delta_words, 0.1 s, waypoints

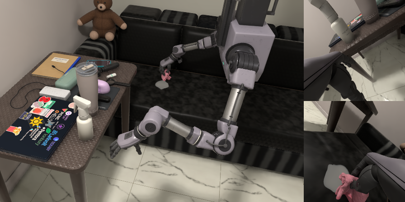R 165 1186 1903, 1 100 0, -99 1 -12, 5, tips 10 32 125, 21 50 125, 5 53 127, -11 48 122, -28 48 109. L -59 967 886, 0 100 0, 100 0 -5, 96, tips 15 12 123, 26 -105 124, 5 -106 125, -16 -106 122, -40 -102 103. Base. Camera 1665, 3 61 79, 100 -6 0

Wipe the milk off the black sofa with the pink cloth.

R down 3 away 1 tipaway 0 close 5t510542481i498478489m500485492r501494497l500500500 L down 3 away 1 B500500500
